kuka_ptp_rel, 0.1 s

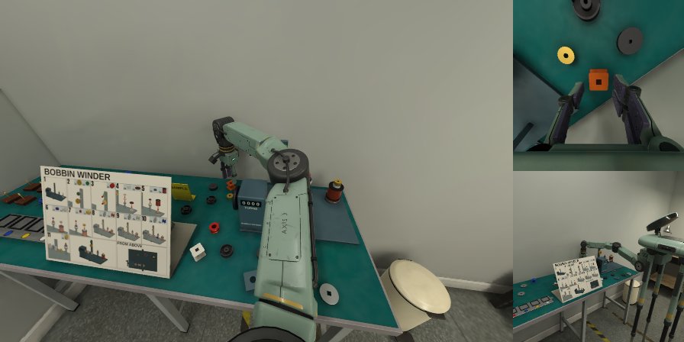R joints 9 104 -101 58 -73 88 -92, 852 221 64, 2 0 -100, 65 76 1, 48. Torso joints 607. Base. Camera 243 12 553, 80 11 -58, 14 -99 0

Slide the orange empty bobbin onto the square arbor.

PTP_REL {A1 0.07, A2 -0.52, A3 -0.24, A4 0.27, A5 -0.31, A6 -0.56, A7 0.15}
